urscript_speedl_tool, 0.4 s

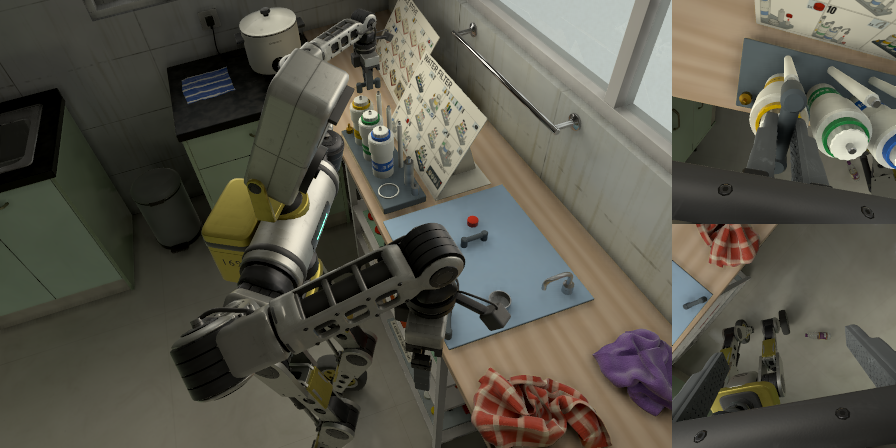R 55 679 368, 0 100 0, -26 0 -96, 110. L -5 911 1428, 0 100 0, 30 0 -95, 13. Base. Camera 1158, -9 74 67, 99 12 0

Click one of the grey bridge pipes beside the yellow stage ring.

speedl(in_tool([0.000, 0.000, 0.000, 0.00, 0.00, 0.00]), a=5) # right
rq_move(0) # right
speedl(in_tool([0.001, 0.001, 0.034, 0.00, 0.00, 0.00]), a=5) # left
rq_move(255) # left
set_base([0.000, 0.000, 0.000])
